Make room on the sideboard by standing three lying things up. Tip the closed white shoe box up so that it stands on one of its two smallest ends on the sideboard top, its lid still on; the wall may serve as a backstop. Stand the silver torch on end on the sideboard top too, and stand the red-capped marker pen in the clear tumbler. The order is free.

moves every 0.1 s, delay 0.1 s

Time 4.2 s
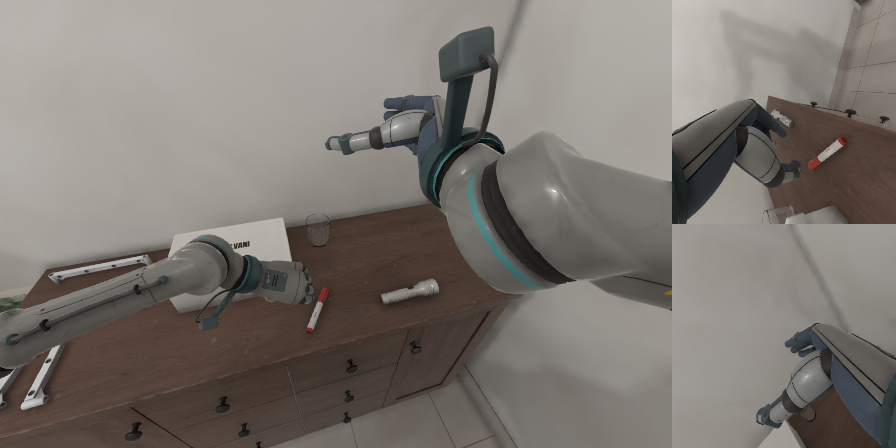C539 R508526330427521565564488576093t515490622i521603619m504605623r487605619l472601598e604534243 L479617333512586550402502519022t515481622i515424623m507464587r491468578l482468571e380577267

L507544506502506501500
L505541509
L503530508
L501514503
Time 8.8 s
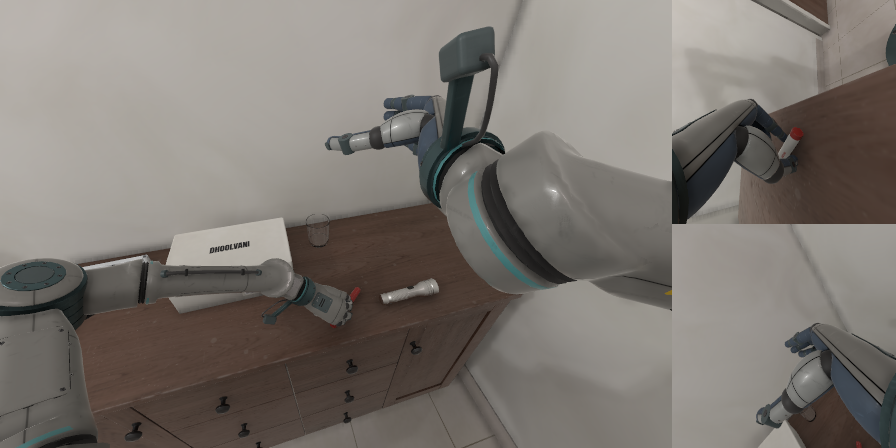C539 R508526330427521565564488576093t515490622i521603619m504605623r487605619l472601598e604534243 L501652343528585545415500553008t514471622i515434623m507464586r491468578l482468571e402572299

Lt501496500i501502500
Lt501496500i500498500
Lt500495500i499498500
Li500502500
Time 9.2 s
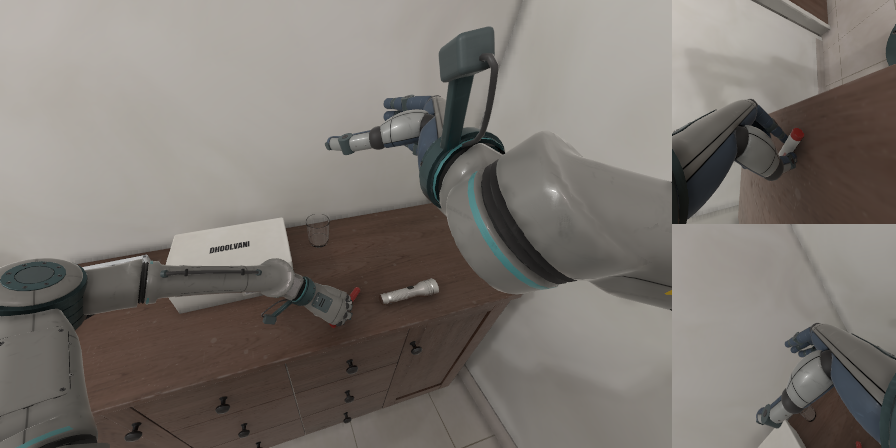C539 R508526330427521565564488576093t515490622i521603619m504605623r487605619l472601598e604534243 L501652343528585545415500553003t515468622i516436622m507464586r491468578l482468571e402572299

Lt500495500i500502500
Lt501500500i500497501
Lt502490496i501506499m500501499r500501498l501500499
Lt503481491i503518495m500502496r500501496l501501496
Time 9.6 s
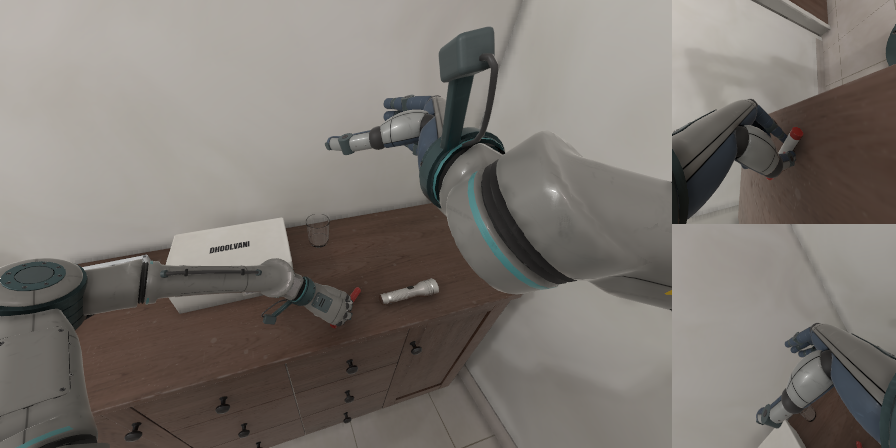C539 R508526330427521565564488576093t515490622i521603619m504605623r487605619l472601598e604534243 L501652343528585545415500553001t514465622i515434623m507464586r491468578l482468571e402572299

Lt504475488i504526492l502501496
Lt502484493i502517495m500502496r500501496l502501496
Lt501492497i501509498m500502496r500501496l502501496
Lm500502496r500501496l501501496
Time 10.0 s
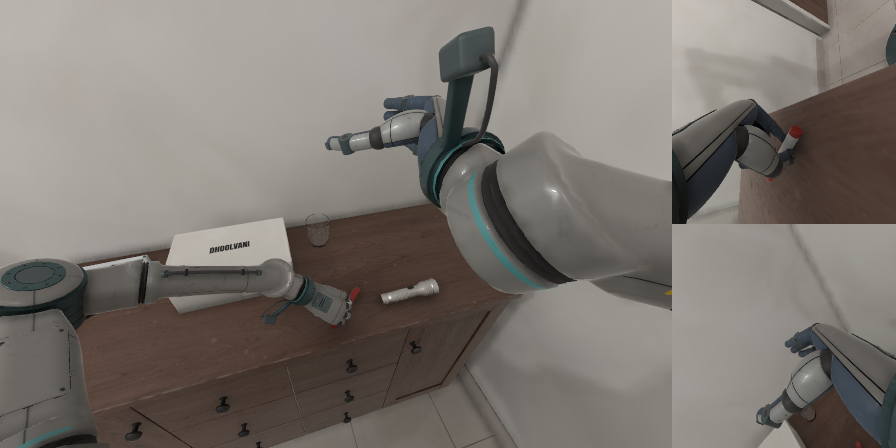C539 R508526330427521565564488576093t515490622i521603619m504605623r487605619l472601598e604534243 L501652343528585545415500553000t515462621i515436622m507466582r492470574l483469565e402572298

Lm500501496r500501496l501501496
Lm500501496r500501496l501500496
L500493500499499499500m500501496r500501496
L500481501497497497500m500501496r500501496l500500498
L500472502496495496500m500501496r500501496l500500498
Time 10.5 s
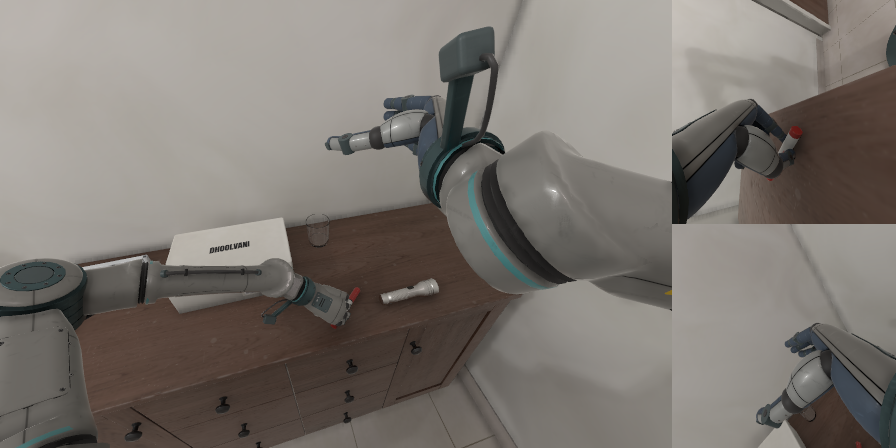C539 R508526330427521565564488576093t515490622i521603619m504605623r487605619l472601598e604534243 L501651343528585544415500553000t515463621i516436622m507468577r492471569l484470560e402572298

L500470503495493496500
L499472507493492496500m500500497r500500496l500499499
L498474513492491494500
L497476518492490493500
